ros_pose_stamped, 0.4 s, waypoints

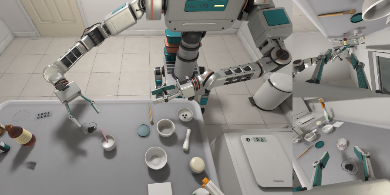R 630 -589 122, 61 61 -51, 71 -70 0, 92. L 538 -264 158, 15 -95 -28, 94 5 33, 70. Camera 1015 -304 790, -60 -1 -80, 0 100 -1
right_pose: {position: {x: 0.6302, y: -0.5888, z: 0.1217}, orientation: {x: -0.802, y: -0.334, z: -0.458, w: 0.190}}
right_gripper: {position: 0.0923}
left_pose: {position: {x: 0.5382, y: -0.2644, z: 0.1581}, orientation: {x: 0.616, y: 0.509, z: -0.306, w: 0.517}}
left_gripper: {position: 0.0703}

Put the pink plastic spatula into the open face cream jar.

finished: true
